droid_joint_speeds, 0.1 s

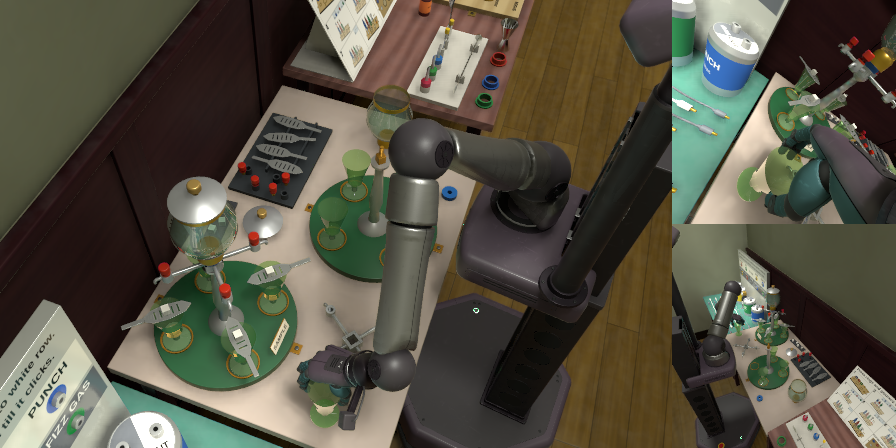R joints -54 56 36 93 99 -66 -47, 266 485 130, 0 0 -100, 100 -3 0, 55, tips 15 12 124, 24 81 125, 6 82 125, -10 43 56, -22 42 51. Torso joints 711. Base. Camera 53 916 1335, 25 -53 -81, -89 -45 2

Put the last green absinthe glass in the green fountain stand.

[0.26, -0.36, 0.02, 0.62, 0.22, -0.04, 0.56, 0.59, 0.000, 0.000, 0.000, 0.000, 0.000, 0.000, 0.000, 0.000, 0.000, 0.000, 0.000, 0.000, 0.000, 0.000, 0.000, 0.000, 0.000, 0.000, 0.00]
